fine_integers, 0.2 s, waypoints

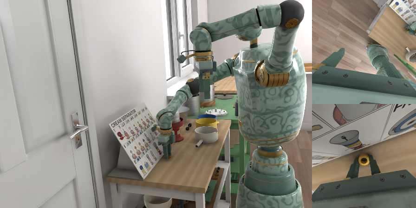R 544 5 16, 0 0 -100, -46 -89 0, 29. L 391 381 424, 0 0 -100, 0 -100 0, 110. Base. Camera 554 1473 662, 2 -97 -24, -100 0 -8
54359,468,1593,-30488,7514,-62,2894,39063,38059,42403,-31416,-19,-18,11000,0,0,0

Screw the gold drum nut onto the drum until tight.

54396,261,2797,-30498,7524,-19,1921,39045,38039,42419,-31415,-20,-18,11000,-1,-11,0
